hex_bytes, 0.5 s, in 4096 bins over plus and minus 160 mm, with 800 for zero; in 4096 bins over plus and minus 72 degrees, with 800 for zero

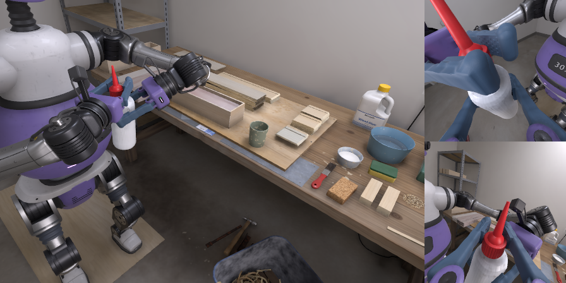R -203 290 604, 17 -7 98, 99 2 -17, 19. L -212 365 585, -80 41 -43, -47 0 88, 43. Camera 721, 3 60 80, 100 -5 0

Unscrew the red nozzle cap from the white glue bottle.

80A7C0802A4A7FD823FFF7F78207F45D1800904A0B
